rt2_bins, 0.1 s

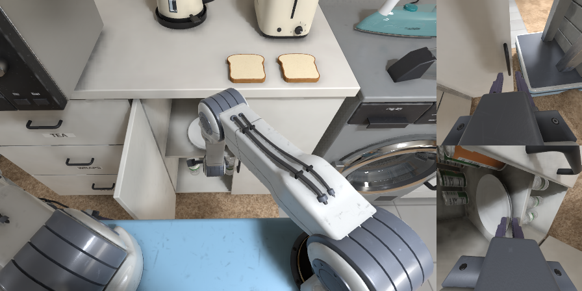R 772 18 48, 70 5 -71, -71 -5 -71, 12. L 445 310 58, -5 -81 -59, -100 5 0, 27. Camera 231 -1 886, 56 -1 -83, -1 -100 0

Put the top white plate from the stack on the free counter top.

0 129 128 127 128 128 128 216 128 128 128 128 128 128 170
